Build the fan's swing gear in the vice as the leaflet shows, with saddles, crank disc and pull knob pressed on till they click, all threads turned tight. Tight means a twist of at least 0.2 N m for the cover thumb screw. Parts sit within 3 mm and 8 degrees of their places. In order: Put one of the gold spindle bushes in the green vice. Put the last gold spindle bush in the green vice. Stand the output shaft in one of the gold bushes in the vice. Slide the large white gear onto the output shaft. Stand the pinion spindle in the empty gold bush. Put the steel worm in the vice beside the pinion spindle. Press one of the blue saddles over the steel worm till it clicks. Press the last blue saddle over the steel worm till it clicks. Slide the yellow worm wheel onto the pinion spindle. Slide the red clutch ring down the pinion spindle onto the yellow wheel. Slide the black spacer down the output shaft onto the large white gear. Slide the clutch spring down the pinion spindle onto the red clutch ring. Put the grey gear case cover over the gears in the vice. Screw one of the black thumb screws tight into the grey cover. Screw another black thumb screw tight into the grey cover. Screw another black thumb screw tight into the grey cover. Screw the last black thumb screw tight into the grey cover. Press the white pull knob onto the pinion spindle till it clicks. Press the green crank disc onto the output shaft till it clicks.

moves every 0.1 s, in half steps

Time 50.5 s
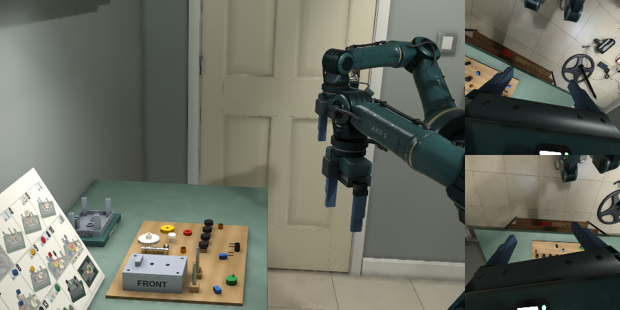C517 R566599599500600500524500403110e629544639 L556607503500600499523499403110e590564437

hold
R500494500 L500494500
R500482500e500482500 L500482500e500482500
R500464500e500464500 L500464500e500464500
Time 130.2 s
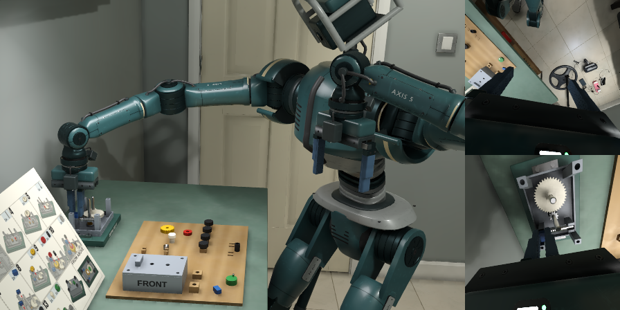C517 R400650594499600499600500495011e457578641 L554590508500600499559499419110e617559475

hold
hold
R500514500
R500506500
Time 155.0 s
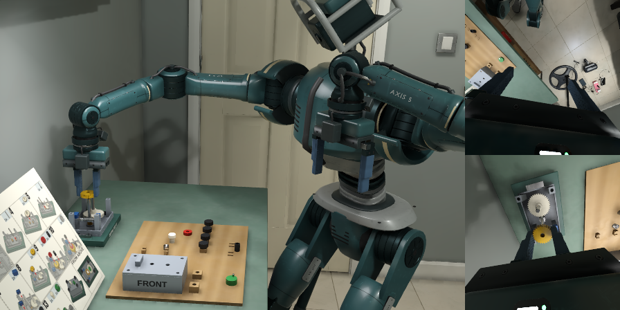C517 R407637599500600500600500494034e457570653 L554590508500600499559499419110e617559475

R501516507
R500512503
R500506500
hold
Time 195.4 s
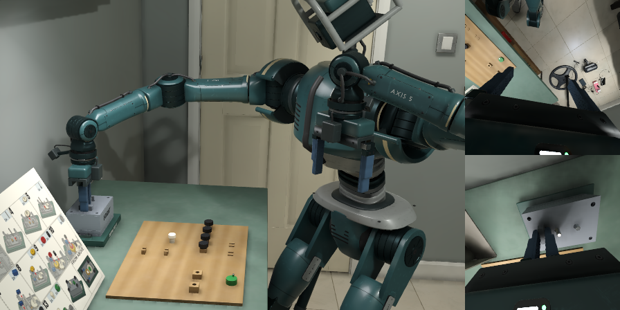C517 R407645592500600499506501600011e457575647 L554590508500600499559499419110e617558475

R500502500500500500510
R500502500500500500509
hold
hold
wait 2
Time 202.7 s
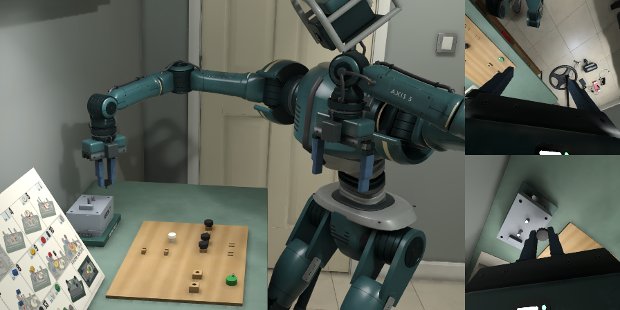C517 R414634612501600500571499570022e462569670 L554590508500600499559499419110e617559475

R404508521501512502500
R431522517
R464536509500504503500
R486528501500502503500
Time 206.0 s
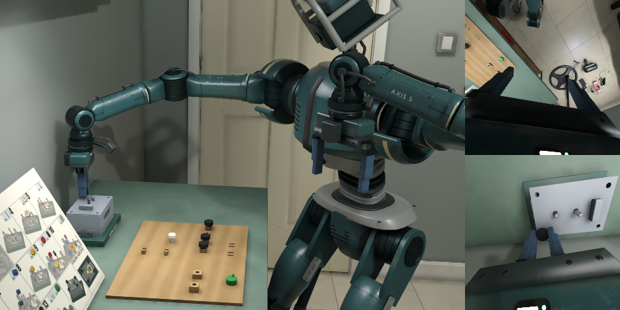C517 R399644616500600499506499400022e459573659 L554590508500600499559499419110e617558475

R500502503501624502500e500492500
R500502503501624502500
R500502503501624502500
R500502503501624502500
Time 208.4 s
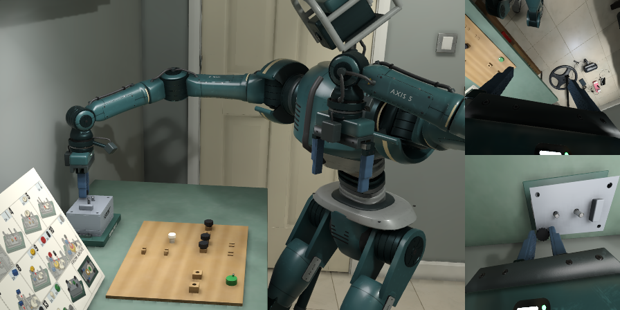C517 R399644616500600500518500402027e459572660 L554590508500600499559499419110e617558475

R500502500500376500500e500502500 Le498500501
R500500500502376499500
R500498500502376499500
R500500500502376499500e499502498
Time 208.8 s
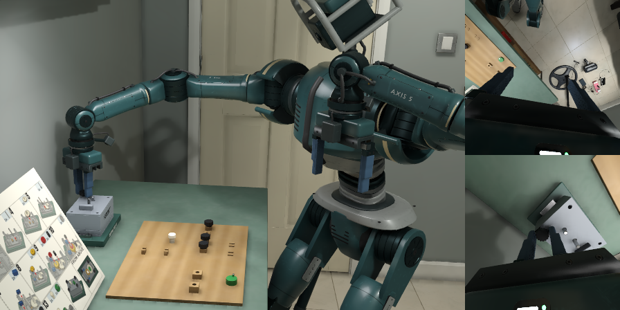C517 R400644616500600500588500452027e459573660 L554590508500600499559499419110e617558475

R500500500500376500500
R499500498499376498500
R500500500500376497500e502500499
R500500500502384499500 Le497502500
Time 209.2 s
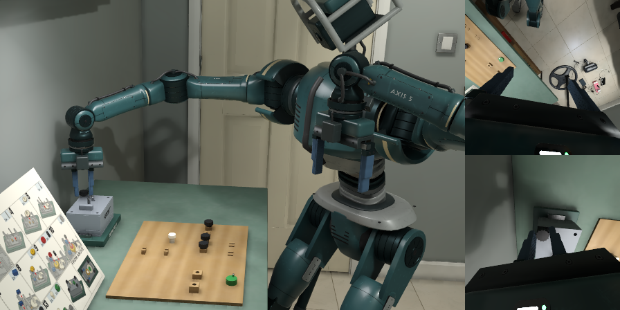C517 R399644616501600500592500538027e459574660 L554590508500600499559499419110e617558475

R500500500500426500500
R500502500500472500500
hold
hold
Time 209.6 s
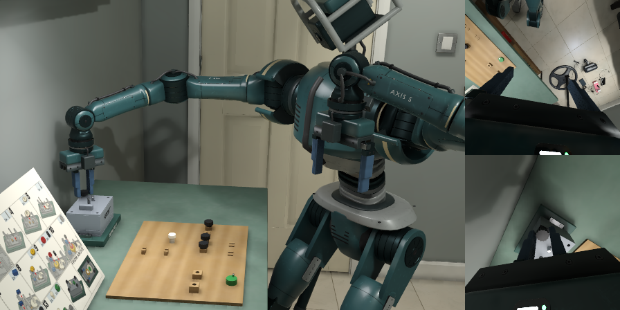C517 R399644616500600500575500566027e459574660 L554590508500600499559499419110e617559475

R500500500500550500491
R500500500500600500500e499494498
R500500500500622503500
R500500500500622503500
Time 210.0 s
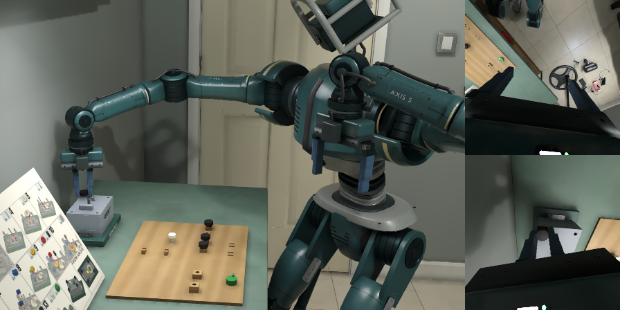C517 R399644616500600500599500516022e459573660 L554590508500600499559499419110e617559475

R500500500498624501500
R501500502498624501494e496494498
R501500502500624500500
R500500500500624500500
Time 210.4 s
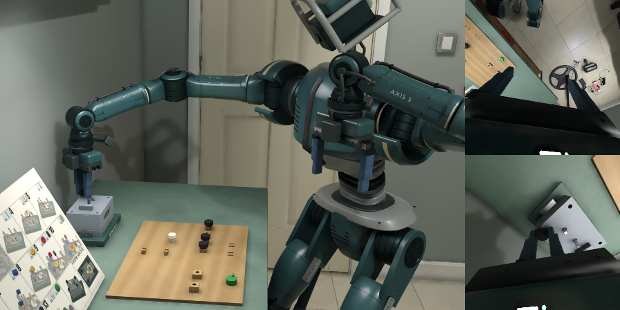C517 R399644616500600500582500442022e458573659 L554590508500600499559499419110e617559475

R500500500500624503500
R500500500500624503500e498492501
R501500502501624502500
R501500502500624500500
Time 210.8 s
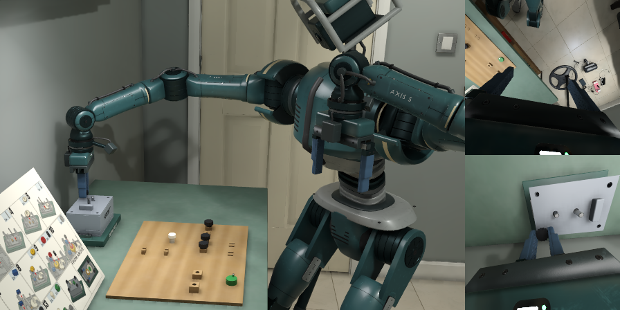C517 R399644616500600500495500400022e458572659 L554590508500600499559499419110e617559475

R501500502498624501500
R500500500500624503500e498494501
R500498500500624503500
R500498500498624501500
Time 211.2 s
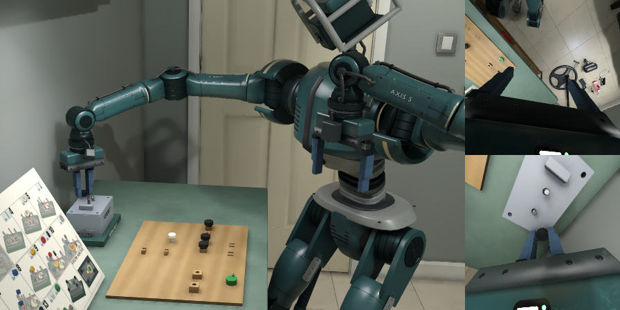C517 R399644616500600500419500441022e458572659 L554590508500600499559499419110e617559475

R500498500498624501500e499496498 Le500500500
R500498500500624503500
R500498500500624503500
R500498500500616503500e500494500 Le500500500
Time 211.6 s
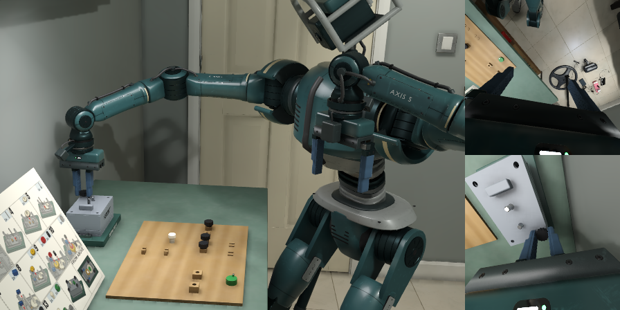C517 R399644616500600500403500526022e458571659 L554590508500600499559499419110e617559475

R500498500500576503500
hold
hold
R498498501500500500500
hold
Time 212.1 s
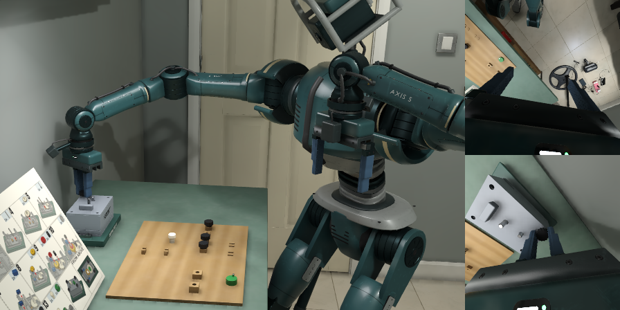C517 R399644616500600500417500556022e458571659 L554590508500600499559499419110e617559475

hold
R500498500500450500510
R500498500500400500505
R500498500502378499500e498502501
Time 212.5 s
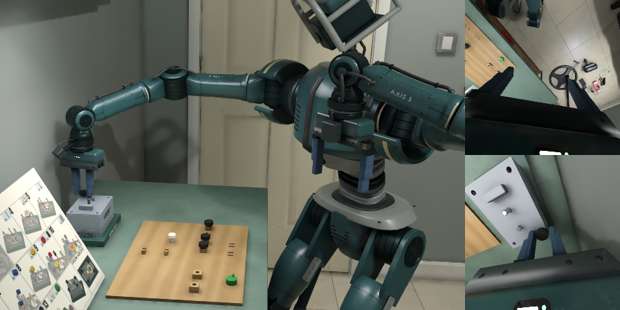C517 R399644616500600500401500515027e458571659 L554590508500600499559499419110e617559475

R501502502502376499500
R500502500502376499500
R500502500500376497500e500502500
R500500500500376497500
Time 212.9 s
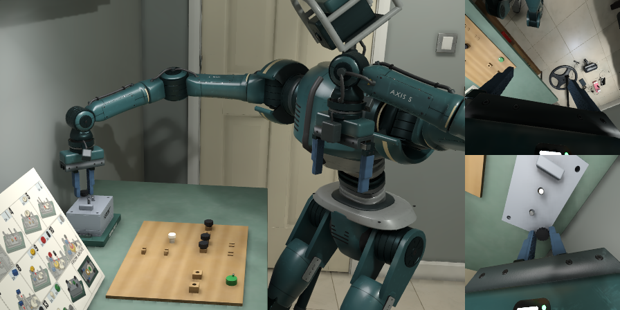C517 R399644616500600500427500432027e458572659 L554590508500600499559499419110e617559475

R500498500500376500500
R500500500500376500500e501500504
R500500500500376497500
R500500500502376499500
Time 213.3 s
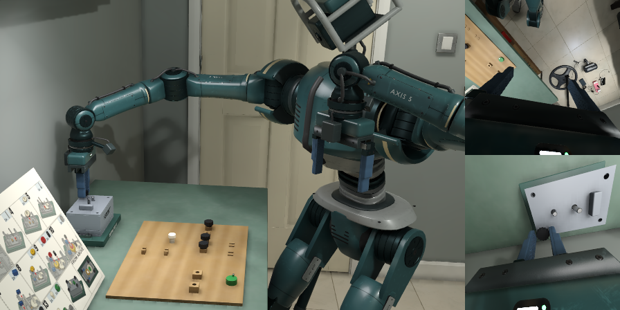C517 R399644616500600500507500400027e459572660 L554590508500600499559499419110e617559475

R502500499502376499500
R501502502502378499500e500498500
R500500500500378497500
R499500498500376497500
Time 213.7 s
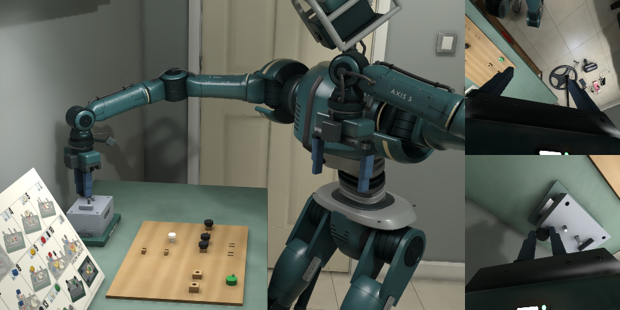C517 R399644616500600500582500442027e459573660 L554590508500600499559499419110e617558475

R500500500502376499500
R500500500500376500500e498500501
R500500500500376500500
R500500500500376500500
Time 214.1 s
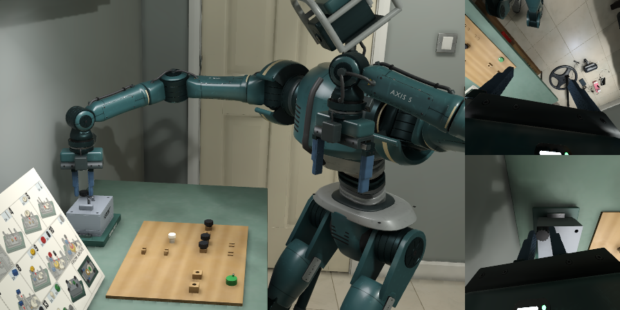C517 R399644616500600500596500527027e459574660 L554590508500600499559499419110e617559475

R500500500502384499500
R500500500502426499500e502496499
R500500500500470500500
hold
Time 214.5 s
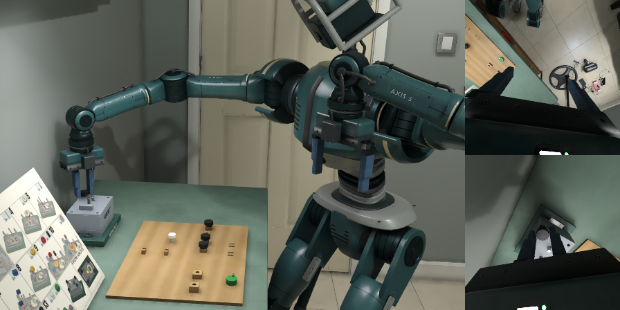C517 R399644616500600500575500566027e459573660 L554590508500600499559499419110e617558475

hold
R500500500500550500491
R500500500500600500500
R501500502500624500500e499496498
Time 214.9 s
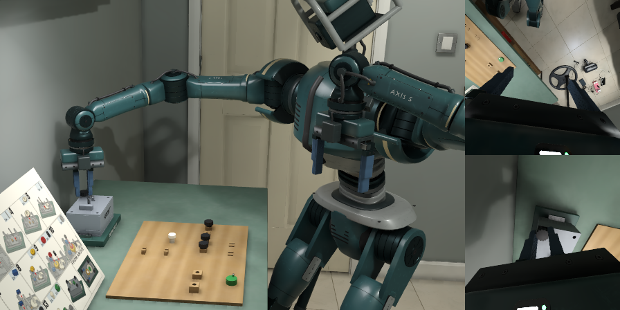C517 R399644616500600500596500527022e459574660 L554590508500600499559499420110e617558475

R500500500500624500500
R500500500498624501494
R500500500500624503500
R501500502500624503500e500494503
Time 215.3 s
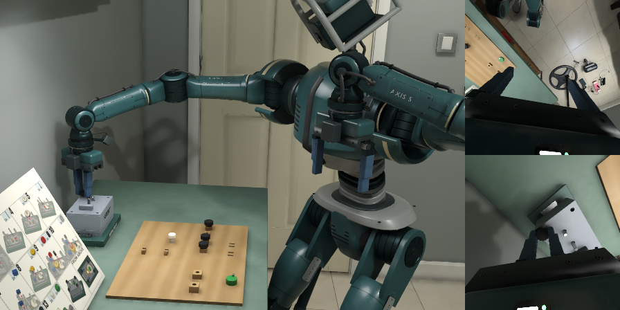C517 R399644616500600500581500442022e459574660 L554590508500600499559499419110e617559475

R501500502501624502500
R501500502500624500500
R501500502500624500500e500494500
R501500502500624503500
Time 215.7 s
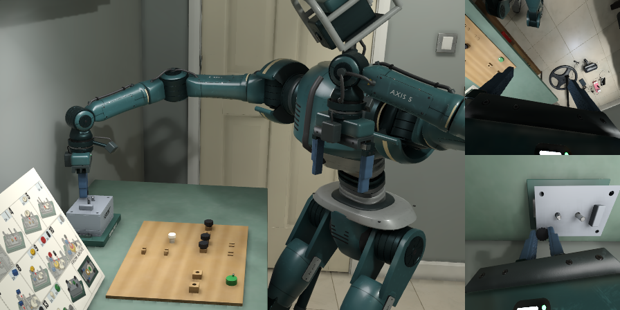C517 R399644616500600500506500400022e458573659 L554590508500600499559499419110e617558475

R500500500500624503500
R500500500500624500500
R500500500498624501500e499494498
R501500502498624501500
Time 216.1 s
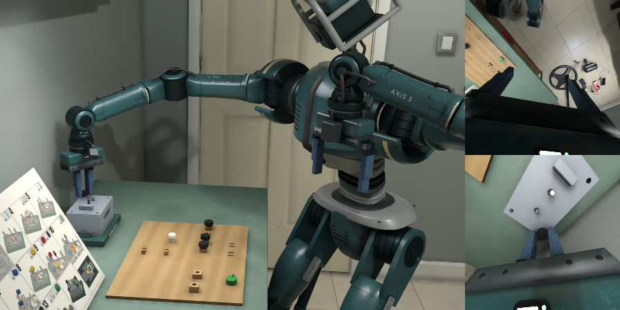C517 R399644616500600500434500425022e458572659 L554590508500600499559499419110e617558475

R501500502500624503500
R500500500500624503500e499494498 Le501500502
R500500500498624501500
R500500500498624501500
